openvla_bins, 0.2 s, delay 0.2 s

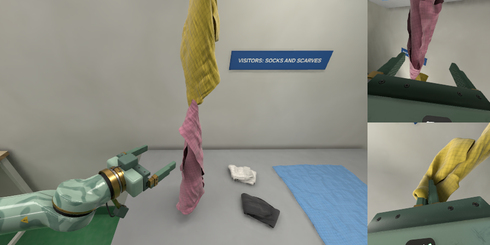R 62 -323 313, -10 -17 98, -36 93 12, 2. L -80 102 444, 60 -24 76, -79 -31 53, 108. Base. Head 0 30. Camera 815, 0 -87 -50

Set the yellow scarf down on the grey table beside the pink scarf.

128 128 128 128 128 128 12 143 125 127 131 127 123 250 128 128 128 128 128
